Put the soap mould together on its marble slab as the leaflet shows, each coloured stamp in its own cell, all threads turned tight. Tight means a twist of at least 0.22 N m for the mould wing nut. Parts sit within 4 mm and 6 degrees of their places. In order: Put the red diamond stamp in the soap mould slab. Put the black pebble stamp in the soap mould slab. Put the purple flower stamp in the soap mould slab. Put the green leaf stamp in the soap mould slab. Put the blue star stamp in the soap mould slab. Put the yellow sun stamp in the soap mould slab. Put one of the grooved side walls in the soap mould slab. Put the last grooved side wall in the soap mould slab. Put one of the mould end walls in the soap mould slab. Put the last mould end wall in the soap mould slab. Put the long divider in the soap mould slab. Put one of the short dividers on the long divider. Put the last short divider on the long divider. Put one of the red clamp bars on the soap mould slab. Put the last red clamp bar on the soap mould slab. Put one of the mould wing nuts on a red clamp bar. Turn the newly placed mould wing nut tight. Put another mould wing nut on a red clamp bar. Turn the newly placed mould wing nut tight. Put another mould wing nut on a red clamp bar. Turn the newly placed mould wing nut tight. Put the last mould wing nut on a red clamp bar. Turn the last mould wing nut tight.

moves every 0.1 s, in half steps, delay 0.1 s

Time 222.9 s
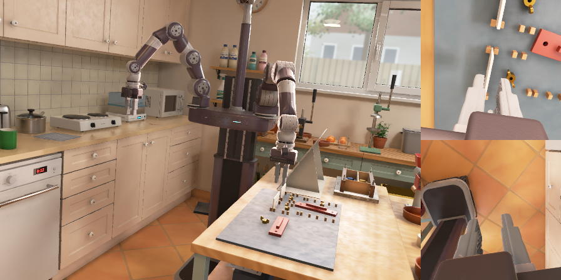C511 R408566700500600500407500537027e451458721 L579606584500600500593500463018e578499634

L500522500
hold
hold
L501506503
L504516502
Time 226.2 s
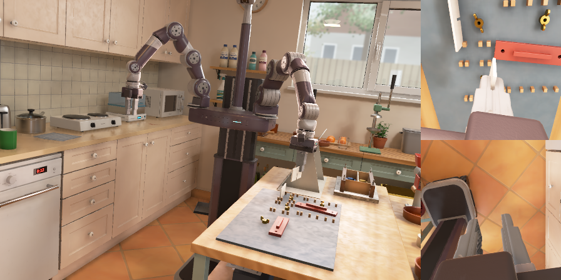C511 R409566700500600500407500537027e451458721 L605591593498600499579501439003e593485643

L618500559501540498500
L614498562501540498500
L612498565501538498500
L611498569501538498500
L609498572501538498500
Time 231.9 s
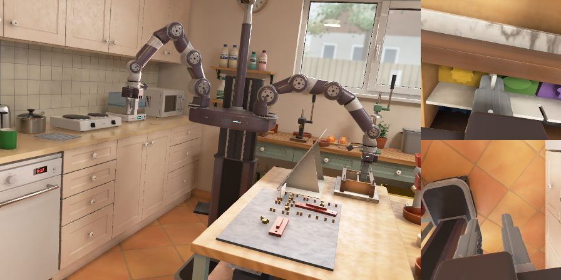C511 R409565700500600500407500537027e451458721 L702614676500600499463499407003e650511688

L499498502
L499500502
L498504499
L498506499
L498506499
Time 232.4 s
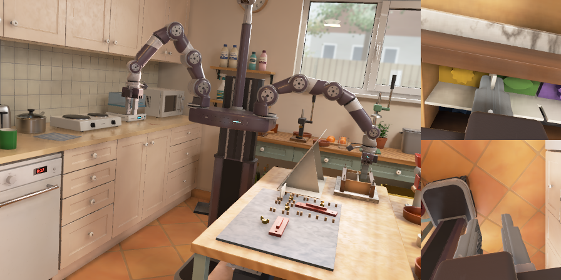C511 R409565700500600500407500537027e451458721 L702614676499600499463499407003e651511688

L498502499
hold
hold
L499500502500500500510
hold
hold
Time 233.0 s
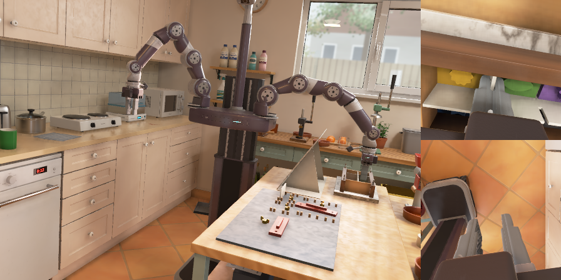C511 R409565700500600500407500537027e451458721 L702615676499600500463499407013e651512688

hold
L498490499
L498476499
L496456498
L493436496500498500500
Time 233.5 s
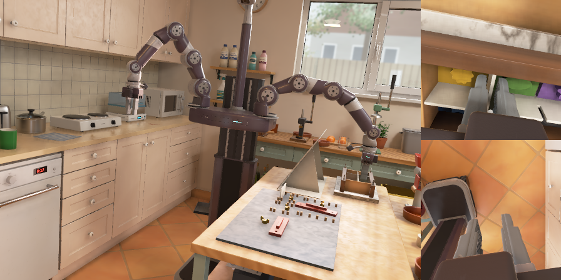C511 R409565700500600500407500537027e451458721 L702612676500600500463499407013e650508688

L485434478500494500500
L469448452500488500500
L452468424500482500505
L439486403500476500500
L430496394500470500500
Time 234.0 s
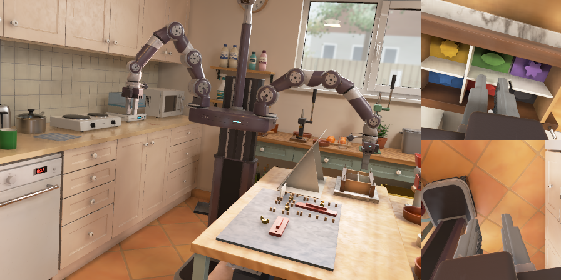C511 R409565700500600500407500537027e451458721 L694599663501600500474500403018e642496679

L423500395500468500500
L418500399499468502500
L415498402497466501500
L410498406497462501500
L405498410499462502500
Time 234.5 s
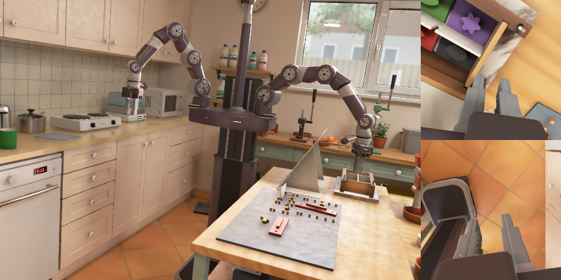C511 R409565700500600500407500537027e451458721 L673599635501600500505500400018e630492663

L402498417499460502500
L396500423497458501500
L388500433497454501500
L385498444497452501500
L379498459499452502500
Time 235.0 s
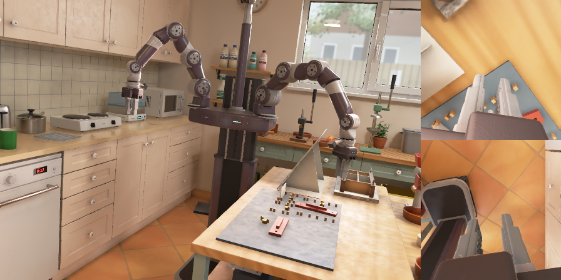C511 R409565700500600500407500537027e451458721 L648599615501600500540500409018e618490652

L376498474499450502500
L372498492499448502500
L372500510499448502500
L378502525499450502500
L388504539499454502500
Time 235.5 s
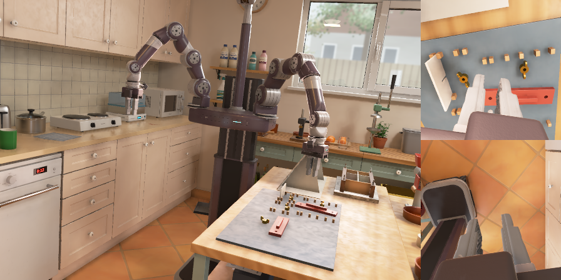C511 R409566700500600500407500537027e451458721 L610599609501600500581499441018e595483647

L412518541498462504500
L442536532498476504500
L471544521501488503500
L489538508
L499524502
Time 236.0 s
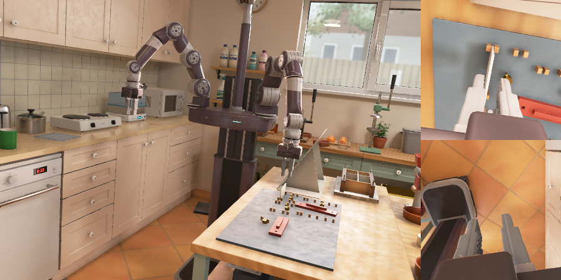C511 R408566700500600500407500537027e451458721 L593606617500600500593500463018e587485646

hold
hold
hold
hold
L502508501500498500500
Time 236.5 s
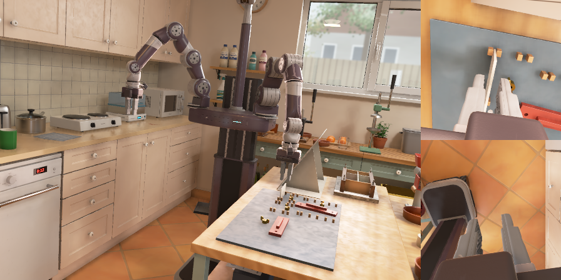C511 R408566700500600500407500537027e451458721 L592609617500600500593500463018e588488645

L502516501
L504524502498500499500
L504528502
L501528503
L501524503
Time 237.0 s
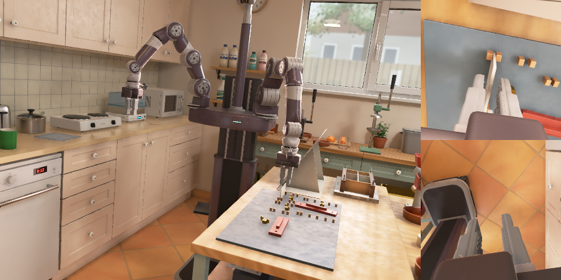C511 R408566700500600500407500537027e451458721 L593616617500600500593500464018e588493642

L501518503
L502510501
L500504500
hold
hold
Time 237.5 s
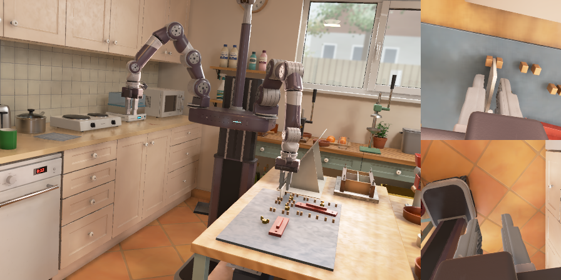C511 R408566700500600500407500537027e451458721 L593619617500600499593500464018e588496641

L501498503500500500482
hold
hold
hold
L502496501
L502484501
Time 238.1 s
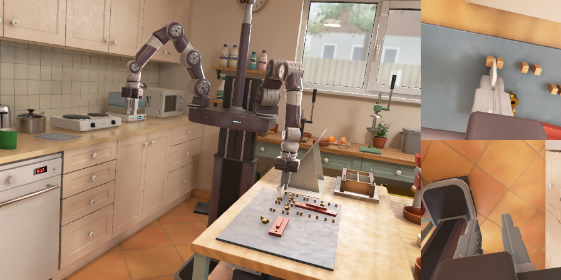C511 R408566700500600500407500537027e451458721 L593619617500600499593500464003e588496641

L501466503
L501440503
L501418503
L506410501501502503500
L516412495502506501500
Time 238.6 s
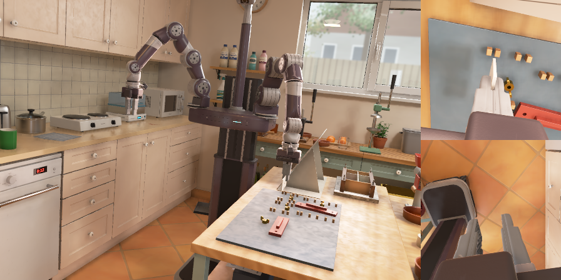C511 R408566700500600500407500537027e451458721 L593604617500600498593499463003e587482649

L543432480502518501500
L570458467502530501500
L602480462501542498500
L625494467501552498500
L634500484501558498500
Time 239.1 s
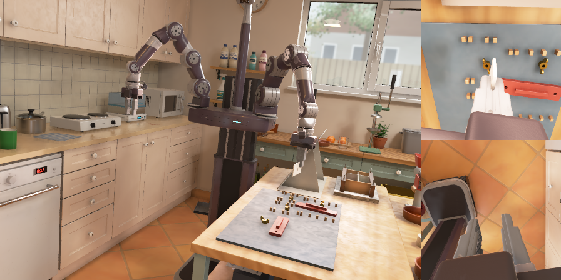C511 R408566700500600500407500537027e451458721 L611591610499600500580501439003e599480650

L638500502499560497500
L636498521497558496500
L631498539499558497500
L625498554499556497500
L620500565499552497500
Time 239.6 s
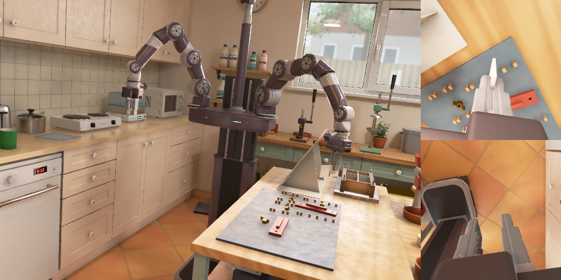C511 R409565700500600500407500537027e451458721 L644592613499600499540500408003e615485653

L615500578501550498500
L609500588501548498500
L602500594501546498500
L596498600501542498500
L589500605501540498500
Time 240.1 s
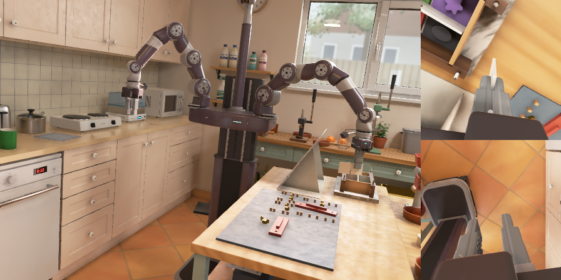C511 R409565700500600500407500537027e451458721 L678592637499600499490499401003e635490669

L579506602501536498500
L560520582501528498500
L542532561501518498500
L523534533501510498500
L505530512
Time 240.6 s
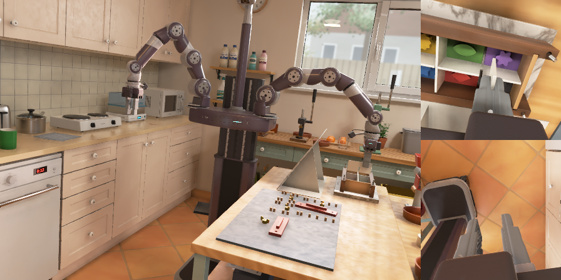C511 R409565700500600500407500537027e451458721 L695597659499600499465499406003e644498679

L497516501
L498504499
hold
hold
hold
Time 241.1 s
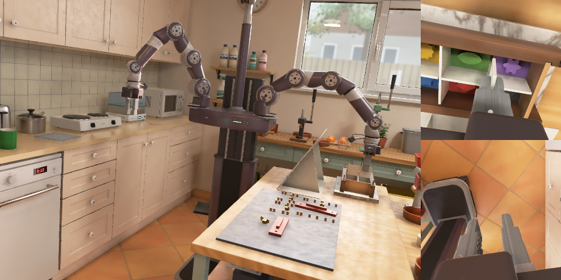C511 R409565700500600500407500537027e451458721 L695600659500600499464499407003e644499679

L497498501
L496500498501500498500
L496504498
L497506501
L499508502
L499510502
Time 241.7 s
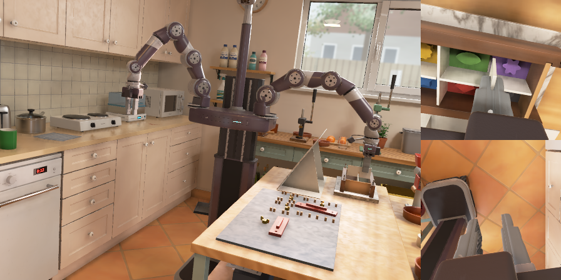C511 R409565700500600500407500537027e451458721 L695602659500600500464500407003e644500678

L500510500
L500508500
L497508501
L497508501
L497508501
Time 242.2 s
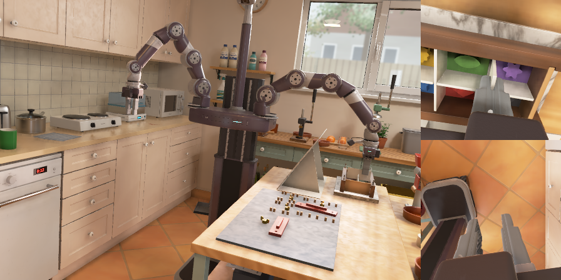C511 R409565700500600500407500537027e451458721 L695605659500600500464500407003e645503678

L499510502
L499510502
L499508502
L499506502
L497506501
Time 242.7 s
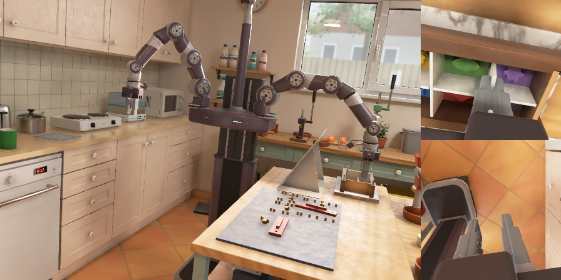C511 R409565700500600500407500537027e451458721 L695608659500600500464500407003e646505678

L498506499
L500506500
L499506502
L497510501498500499500
L499514502
